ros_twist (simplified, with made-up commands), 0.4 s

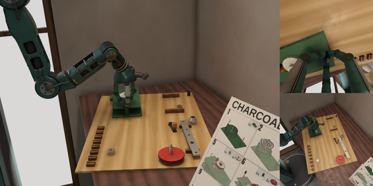R 440 17 75, -1 -4 -100, -87 -48 3, 8, tips 0 -11 151, 13 7 152, -10 6 152. Base. Camera 241 -1107 562, 21 91 -37, 97 -25 -5

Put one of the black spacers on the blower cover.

twist: {linear: {x: 0.002, y: 0.000, z: 0.002}, angular: {x: 0.00, y: 0.00, z: 0.00}}
gripper: {position: 0.014}
thumb: {thumb_x: -0.003, thumb_y: -0.033, thumb_z: 0.014}
index: {index_x: 0.050, index_y: 0.032, index_z: 0.027}
middle: {middle_x: -0.047, middle_y: 0.022, middle_z: 0.024}
cmd_vel: {linear: {x: 0.000, y: 0.000}, angular: {z: 0.000}}
